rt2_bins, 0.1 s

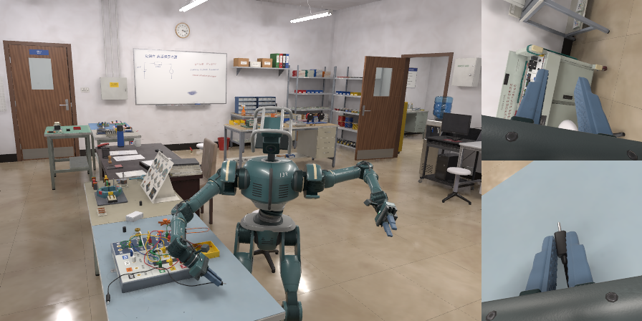R 570 -198 58, -2 76 -65, 100 4 2, 12. L 399 502 233, 94 0 -35, -34 -20 -92, 30. Base. Camera 1821 -38 846, -97 -6 -23, -7 100 2

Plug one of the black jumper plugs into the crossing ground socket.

0 133 121 145 123 124 128 255 128 128 128 128 128 128 186 128 128 128
